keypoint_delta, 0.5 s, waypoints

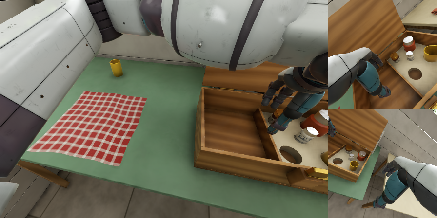R 641 161 -25, 0 100 0, 33 0 94, 100, tips 21 -2 154, 30 118 154, 6 118 154. L 302 271 243, 1 100 0, -46 0 -89, 84, tips 21 -5 153, 30 -110 155, 5 -110 155. Base. Camera 440, 0 72 69, 100 0 0

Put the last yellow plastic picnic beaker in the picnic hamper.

R500500500499499496502499504t500500500m500500500 L325501581507500490485502509t500500500i500500500m500500500 B500500500
